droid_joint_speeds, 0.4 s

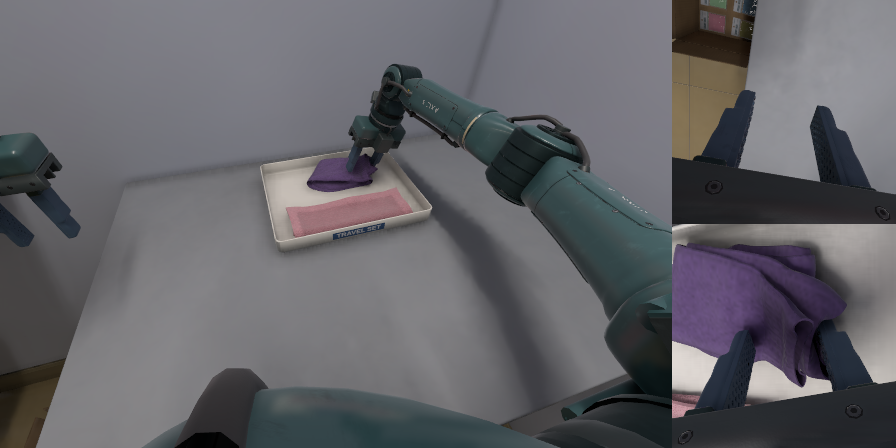R joints 78 26 -68 39 -96 79 6, 668 -261 862, 18 27 -95, 7 -96 -26, 48. L joints 95 51 -81 98 95 -102 -134, 472 257 988, 0 0 -100, -2 -100 0, 44. Torso joints 332. Base. Head -17 45. Camera 107 -24 1263, 68 -21 -70, -30 -96 0

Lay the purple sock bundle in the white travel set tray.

[0.12, 0.03, -0.15, -0.02, -0.18, 0.09, 0.00, 0.55, 0.00, 0.00, 0.00, 0.00, 0.00, 0.00, 0.00, 0.60, 0.000, 0.000, 0.000, 0.000, 0.00, 0.00]
